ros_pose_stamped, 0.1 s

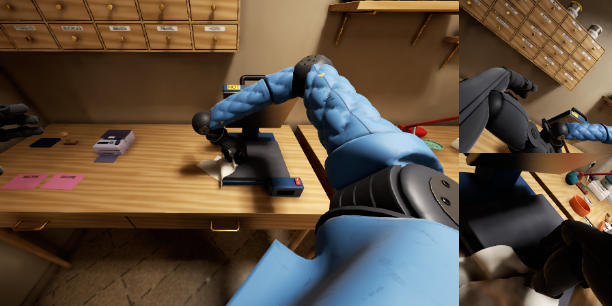R 489 -406 67, 0 0 -100, -39 -92 0, 10, tips 17 33 124, 24 58 125, 6 62 125, -14 63 122. L 521 36 366, -34 -93 -15, -91 37 -18, 96, tips 17 13 122, 29 -106 124, 6 -107 125, -18 -107 121. Camera 160 -60 502, 54 -54 -65, -70 -71 0
right_pose: {position: {x: 0.4890, y: -0.4063, z: 0.0665}, orientation: {x: -0.980, y: 0.200, z: -0.001, w: 0.000}}
right_gripper: {position: 0.0100}
right_thumb: {thumb_x: 0.0167, thumb_y: 0.0332, thumb_z: 0.1236}
right_index: {index_x: 0.0244, index_y: 0.0577, index_z: 0.1249}
right_middle: {middle_x: 0.0056, middle_y: 0.0617, middle_z: 0.1247}
right_ring: {ring_x: -0.0140, ring_y: 0.0634, ring_z: 0.1224}
left_pose: {position: {x: 0.5209, y: 0.0358, z: 0.3662}, orientation: {x: 0.375, y: -0.660, z: 0.420, w: 0.498}}
left_gripper: {position: 0.0960}
left_thumb: {thumb_x: 0.0168, thumb_y: 0.0126, thumb_z: 0.1220}
left_index: {index_x: 0.0291, index_y: -0.1059, index_z: 0.1235}
left_middle: {middle_x: 0.0056, middle_y: -0.1069, middle_z: 0.1246}
left_ring: {ring_x: -0.0180, ring_y: -0.1070, ring_z: 0.1210}

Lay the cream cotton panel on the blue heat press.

right_pose: {position: {x: 0.4850, y: -0.4102, z: 0.0641}, orientation: {x: -0.980, y: 0.200, z: 0.001, w: -0.002}}
right_gripper: {position: 0.0461}
right_thumb: {thumb_x: 0.0165, thumb_y: 0.0156, thumb_z: 0.1236}
right_index: {index_x: 0.0265, index_y: 0.0807, index_z: 0.1239}
right_middle: {middle_x: 0.0056, middle_y: 0.0787, middle_z: 0.1247}
right_ring: {ring_x: -0.0150, ring_y: 0.0724, ring_z: 0.1214}
left_pose: {position: {x: 0.5211, y: 0.0357, z: 0.3663}, orientation: {x: 0.375, y: -0.660, z: 0.421, w: 0.497}}
